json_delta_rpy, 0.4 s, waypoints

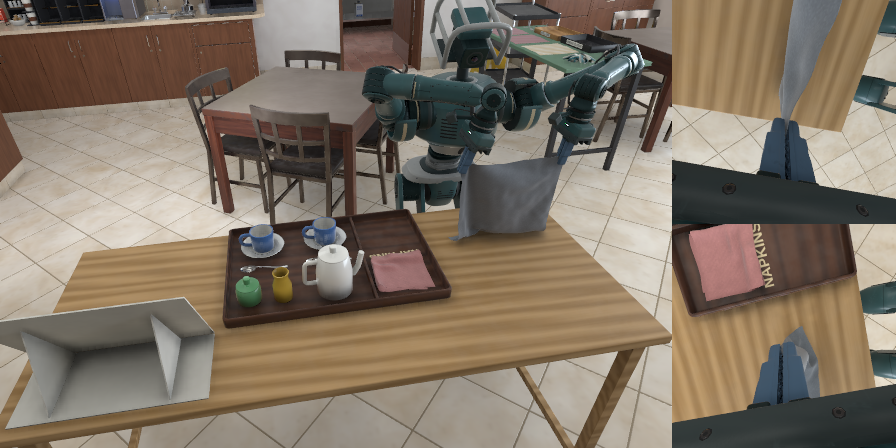R 409 -118 275, -5 -25 -97, -100 -2 5, 2. L 408 172 275, -6 -9 -99, -100 -2 6, 2. Base. Camera 1495 -584 863, -83 8 -56, 12 99 -4

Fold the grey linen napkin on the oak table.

{"right": {"position": {"x": 26.9, "y": -1.1, "z": -24.5}, "rotation": {"roll": -0.2, "pitch": 0.8, "yaw": 0.0}, "grip": 0.03}, "left": {"position": {"x": 27.8, "y": -1.4, "z": -25.3}, "rotation": {"roll": -0.1, "pitch": 1.0, "yaw": -0.4}, "grip": 0.03}}
